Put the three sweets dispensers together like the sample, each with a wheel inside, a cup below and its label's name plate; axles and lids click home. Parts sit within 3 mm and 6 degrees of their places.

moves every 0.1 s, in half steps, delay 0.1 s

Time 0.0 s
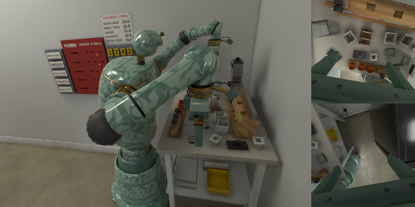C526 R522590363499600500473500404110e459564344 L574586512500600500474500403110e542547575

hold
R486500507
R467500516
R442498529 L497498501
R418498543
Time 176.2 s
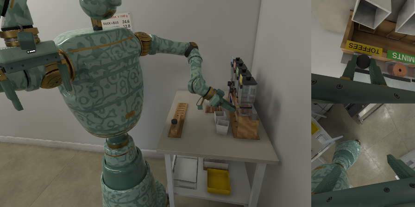C526 R424545351499600501439500421110e364525333 L583622451579558480524500597029e543558526

L510500498
L510500498
L510498498
L511498496
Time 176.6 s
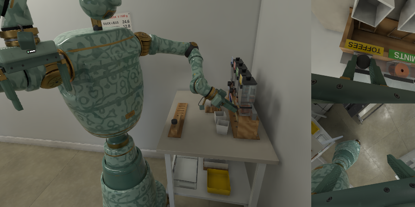C526 R424545351499600501439500421110e364525333 L586622450579558480524500597029e544558525

L512498498
L512498498
L516498498
L521498496
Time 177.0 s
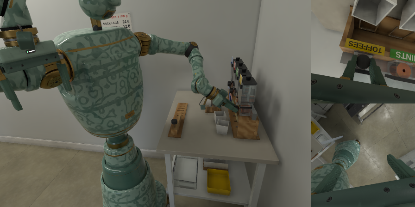C526 R423545351499600501439500421110e364525333 L586622450579558480525500597029e544558525

L524500495
L528500495
L533500494
L504502500500500500500
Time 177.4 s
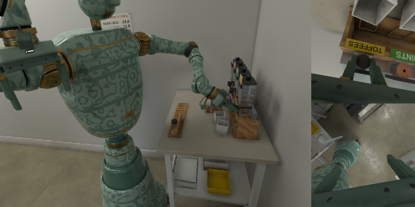C526 R423545352499600500439500421110e364525333 L587622449578559480525500597030e544558525

L504500502499500497500
hold
hold
hold
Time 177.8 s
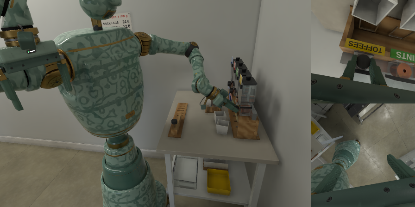C526 R423545351499600501439500421110e364525333 L587622449578559480525500597029e544558525

hold
L502498501499500497500
L499498502
hold
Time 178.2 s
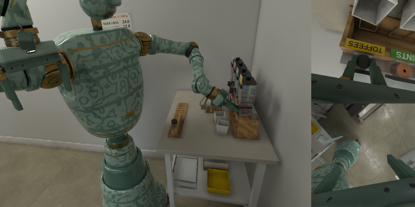C526 R424545351499600501439500421110e364525333 L587622449579558480525500597029e544558525

hold
L497498501501500498517
hold
hold
L499500502
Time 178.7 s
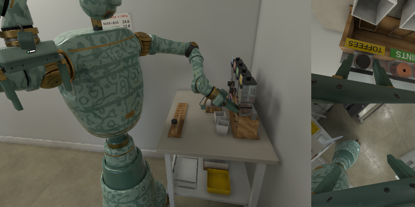C526 R424545351499600501439500421110e364525333 L587622450579558480525500597046e544558525

L497498503
L482488506
L464476508499500502500
L441476510503500514500
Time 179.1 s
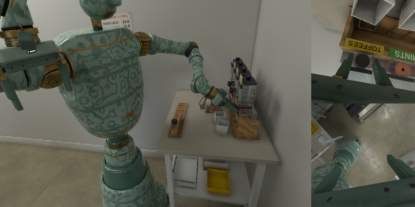C526 R424545351499600501439500421110e364525333 L584620450579558480525500597046e543557527

L424482509509500530500
L415494505512500544500
L410506503516500555500
L412510502516500559500
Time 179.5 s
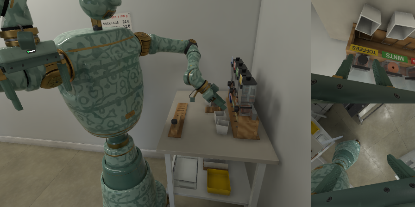C526 R424545351499600501439500421110e364525333 L567618452562577484524500597046e543554528

L413512500517500562500
L414512498516502564500
L416510499516502564500e514484473
L413510500516500565500
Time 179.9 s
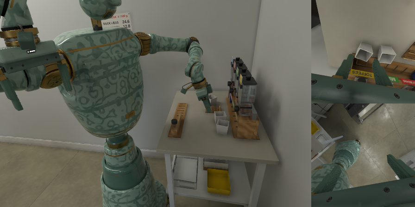C526 R424545351499600501439500421110e364525333 L549621452522597495525499597046e546551524

L413508500516500565500
L411508499516502564500
L411510499517500562500
L410516501514500558500
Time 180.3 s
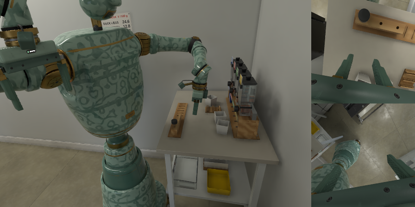C526 R424545351499600501439500421110e364525333 L530623453476597508526499596046e548552517

L412520502512500553500
L431522503509500534500
L453524504504500517500
L477516503501500507500
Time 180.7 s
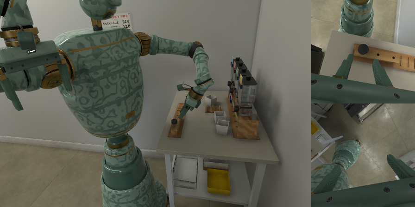C526 R424545351499600501439500421110e364525333 L514627453447583515527499596046e547558513

hold
hold
hold
hold
L495508502
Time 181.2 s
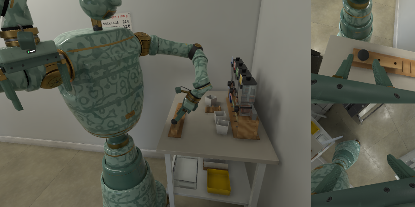C526 R424545351499600501439500421110e364525333 L512629453445582516527499596046e547559512

L489516504497500501500
L485524504
L482528506
L481526505
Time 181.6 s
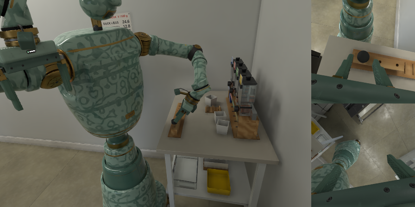C526 R424545351499600501439500421110e364525333 L510633454445582515527500596046e546562513

L485520504
L492510503
hold
L500500500
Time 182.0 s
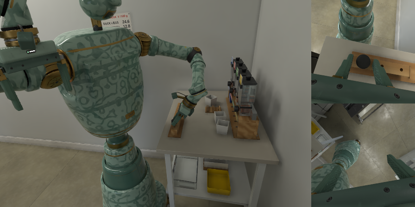C526 R424545351499600501439500421110e364525333 L507636455445582515527501596046e546564513

hold
L500500500500500500460
L500498500500500500460
L500498500500500500462
hold
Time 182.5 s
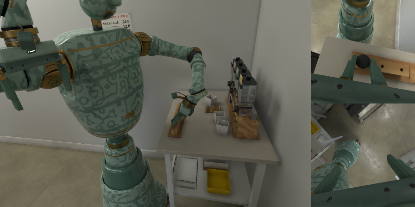C526 R424545351499600501439500421110e364525333 L507636455445582515527501596030e546564513

L500496500
L499478502
L499456502
L501438503501500498500
L510434507499500493500
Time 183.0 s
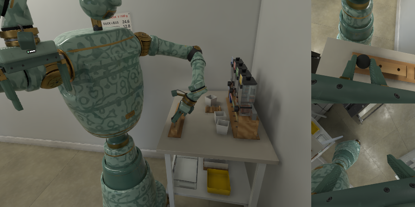C526 R424545351499600501439500421110e364525333 L507630455445582515526501596030e547559515

L539452521494500478500
L568472535491500461500
L581490544488500451500
L582502542486500446500
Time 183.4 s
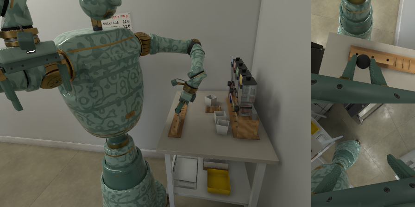C526 R424545351499600501439500421110e364525333 L518621460464593509526500596030e545551526

L581506539486500442500
L580508536487498440500
L582506537486498437500
L580504536486500437500
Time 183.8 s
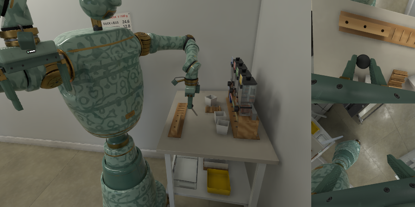C526 R424545351499600501439500421110e364525333 L535622468506600499525500597030e538549540

L578504536483500438500
L578502536483500438500
L581500535485500439500
L583498535486500442500
